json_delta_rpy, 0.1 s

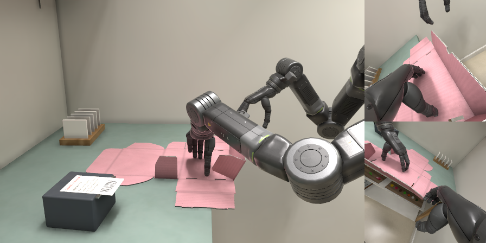R 393 -259 876, 4 14 -99, 99 9 6, 60, tips 15 9 124, 21 84 126, 4 84 125, -12 85 122, -27 83 111. L 542 -33 815, 1 -2 -100, -16 99 -2, 96, tips 15 9 123, 21 -105 124, 4 -107 125, -13 -107 122, -28 -104 103. Base. Camera 472 853 1200, 15 -95 -28, -99 -15 -1

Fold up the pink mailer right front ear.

{"right": {"position": {"x": 4.5, "y": 1.4, "z": -13.0}, "rotation": {"roll": 0.1, "pitch": -1.2, "yaw": -0.5}}}
